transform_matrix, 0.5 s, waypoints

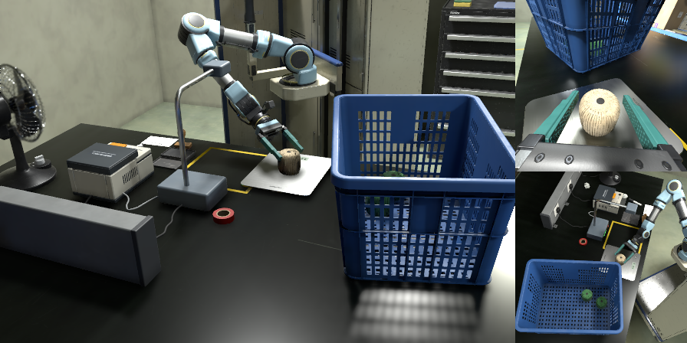R 554 -342 88, 87 25 -41, 28 -96 0, 80. Camera 2062 -988 841, -84 30 -45, 35 93 -5
matrix: 0.398 0.278 0.874 0.554 0.117 -0.960 0.253 -0.342 0.910 0.002 -0.414 0.088; gripper: 0.080

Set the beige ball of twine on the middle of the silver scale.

matrix: 0.395 0.276 0.876 0.554 0.118 -0.961 0.250 -0.342 0.911 0.005 -0.412 0.188
